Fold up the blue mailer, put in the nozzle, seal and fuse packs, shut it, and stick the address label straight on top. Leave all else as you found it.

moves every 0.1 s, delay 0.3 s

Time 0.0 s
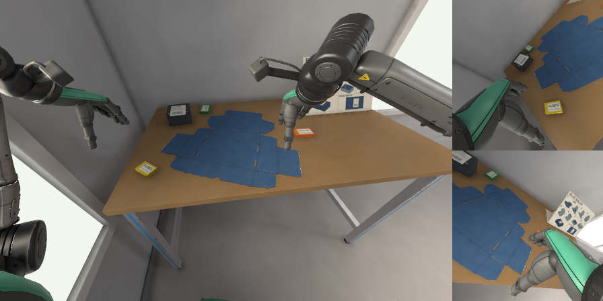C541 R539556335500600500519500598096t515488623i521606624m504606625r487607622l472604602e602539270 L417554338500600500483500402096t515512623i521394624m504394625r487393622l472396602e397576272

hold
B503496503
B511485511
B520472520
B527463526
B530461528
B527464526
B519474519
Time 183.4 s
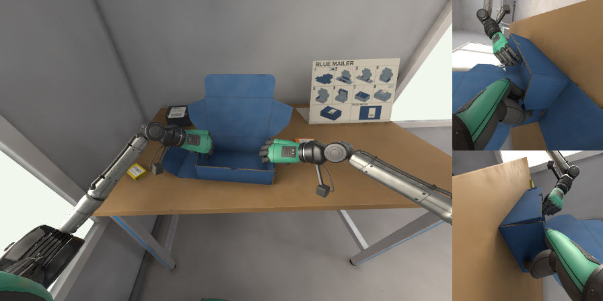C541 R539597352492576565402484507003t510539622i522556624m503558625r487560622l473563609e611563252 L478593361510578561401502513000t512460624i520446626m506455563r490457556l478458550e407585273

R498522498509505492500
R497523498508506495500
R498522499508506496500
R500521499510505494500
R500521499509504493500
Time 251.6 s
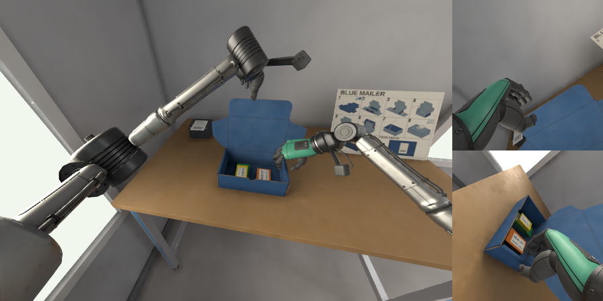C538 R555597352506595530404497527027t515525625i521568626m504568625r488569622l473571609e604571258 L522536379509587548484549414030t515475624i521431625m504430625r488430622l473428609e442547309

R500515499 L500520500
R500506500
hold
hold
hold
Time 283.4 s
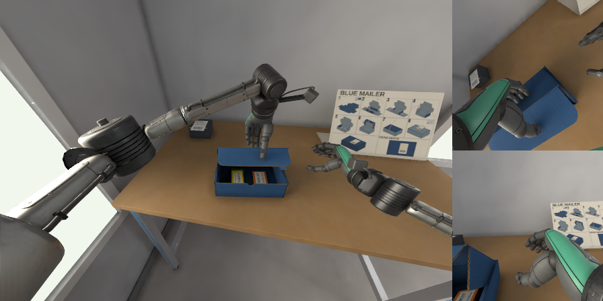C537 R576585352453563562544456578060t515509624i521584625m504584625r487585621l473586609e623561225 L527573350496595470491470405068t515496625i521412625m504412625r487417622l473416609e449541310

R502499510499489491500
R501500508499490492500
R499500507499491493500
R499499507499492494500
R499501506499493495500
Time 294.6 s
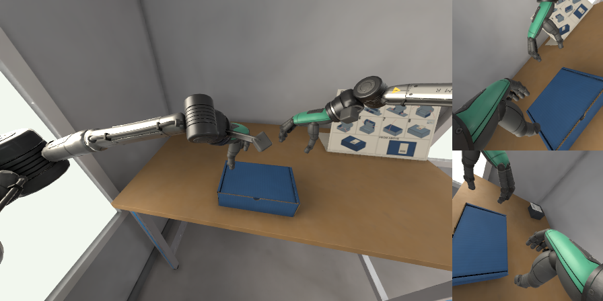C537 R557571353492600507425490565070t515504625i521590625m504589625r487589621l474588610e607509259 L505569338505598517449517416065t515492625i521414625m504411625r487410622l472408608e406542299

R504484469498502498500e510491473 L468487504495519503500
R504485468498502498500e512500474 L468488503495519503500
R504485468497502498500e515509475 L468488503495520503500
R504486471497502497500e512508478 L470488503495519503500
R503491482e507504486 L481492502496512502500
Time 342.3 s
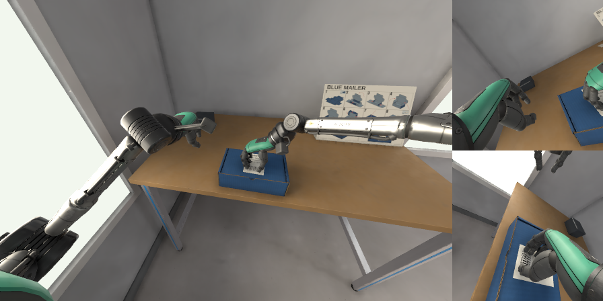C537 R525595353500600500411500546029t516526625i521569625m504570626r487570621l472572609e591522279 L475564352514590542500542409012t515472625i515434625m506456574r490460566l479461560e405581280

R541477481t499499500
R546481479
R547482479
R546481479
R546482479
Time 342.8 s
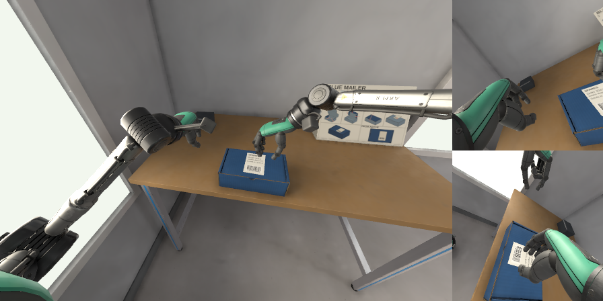C537 R536576348500600501411500546029t516525624i521569625m504569625r487570621l472572609e601514269 L476563352514590542500542409012t515472625i515434625m506456574r490460566l479461560e405581280

R546482478
R544482480
R528488487
R511496495
hold
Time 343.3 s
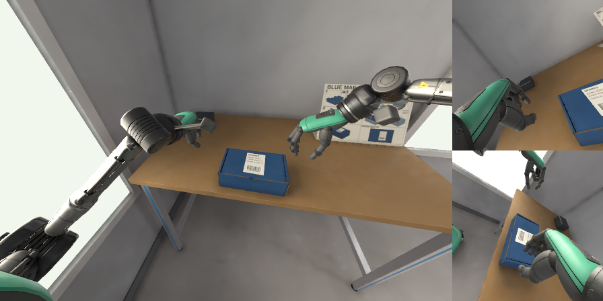C537 R559567337499600501411499546030t515524624i521569625m504569625r487570621l472572609e615514252 L475564352514590541500542409012t515472625i515434625m506456574r490460566l479461560e405581280

hold
hold
hold
hold
hold
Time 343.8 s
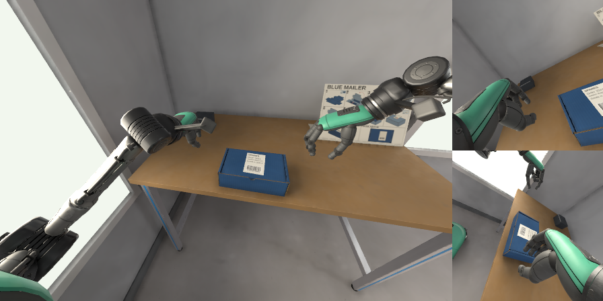C537 R567564333500600500411500546030t515524624i521569625m504569625r487570621l472572609e618515247 L476564352514590541500542409012t515472625i515434625m506456574r490460566l479461560e405581280

hold
hold
hold
hold
R500499500
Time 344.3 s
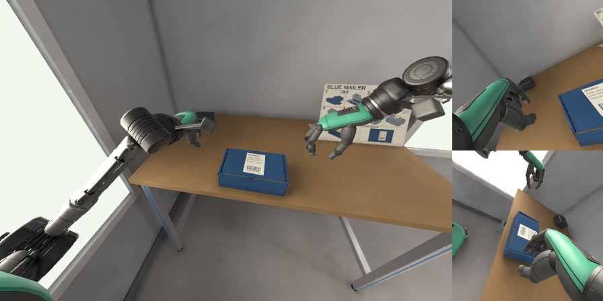C537 R567564333500600500411500546030t515524624i521569625m504569625r487570621l472572609e617515247 L475564352514590542500542409012t515472625i515434625m506456574r490460566l479461560e405581280

hold
hold
hold
hold
hold
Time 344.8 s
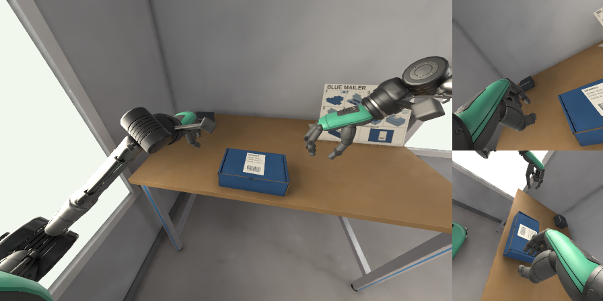C537 R567564333500600500411500546030t515524624i521569625m504569625r487570621l472572609e617515247 L475564352514590542500542409012t515472625i515434625m506456574r490460566l479461560e405581280

done
